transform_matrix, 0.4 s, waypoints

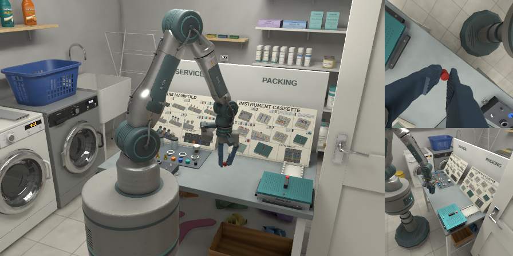R 416 44 137, 1 1 -100, -88 47 -1, 15. Base. Camera -277 -986 786, 43 82 -37, 89 -46 2
matrix: -0.469 -0.883 0.011 0.416 -0.883 0.469 0.006 0.044 -0.011 -0.007 -1.000 0.137; gripper: 0.015
base: 0.000 0.000 0.000

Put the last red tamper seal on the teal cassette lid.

matrix: -0.470 -0.883 0.000 0.415 -0.882 0.470 0.009 0.045 -0.008 0.005 -1.000 0.137; gripper: 0.012
base: 0.005 -0.007 -0.005
